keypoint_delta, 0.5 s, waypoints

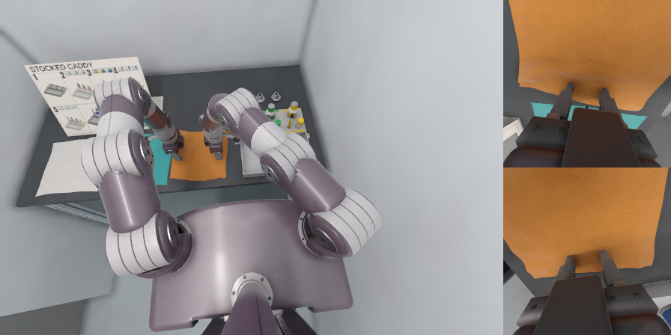R -141 848 453, -1 100 0, -5 0 100, 49. L -317 848 450, 0 100 0, 4 0 -100, 50. Base. Head -6 66. Camera 861, 0 91 41, 100 0 0

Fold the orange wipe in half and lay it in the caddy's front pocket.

R506503500501499494501500503 L500502500500500500500500500 B500500500 E502498
